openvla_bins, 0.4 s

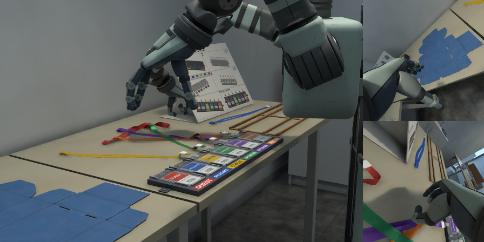R -4 -15 1577, 3 97 24, 90 -13 42, 15, tips 14 20 91, 14 59 91, 5 37 62, -8 33 55. L -29 -29 775, 2 97 24, 98 3 -20, 81, tips 13 10 103, 18 -89 104, 3 -90 105, -11 -90 102. Base. Camera 427, -2 -97 -24

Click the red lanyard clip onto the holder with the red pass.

127 129 129 128 128 128 48 128 128 128 128 128 128 128 128 128 128 128 128 127 127 129 128 128 128 255 128 128 128 128 128 128 128 128 128 128 128 128 178 64 128
